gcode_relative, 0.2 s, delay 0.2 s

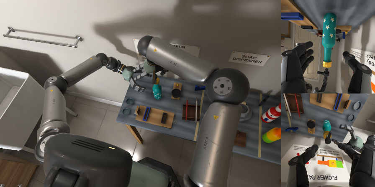R 571 69 298, 17 11 -98, -41 91 4, 54, tips 0 -37 145, 23 100 131, 0 35 146, -23 102 130. L 595 149 140, -7 -92 -38, 100 -7 1, 82, tips 0 51 145, 23 -49 147, 0 -49 147, -23 -49 147. Base. Camera 115 -157 1050, 38 30 -88, 37 -92 -15

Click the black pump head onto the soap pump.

T1 G91 G1 X-19.3 Y-12.0 Z11.0 A0.0 B0.0 C0.0 S54.9
T2 G91 G1 X1.5 Y9.6 Z25.3 A-2.9 B0.9 C-1.0 S82.9
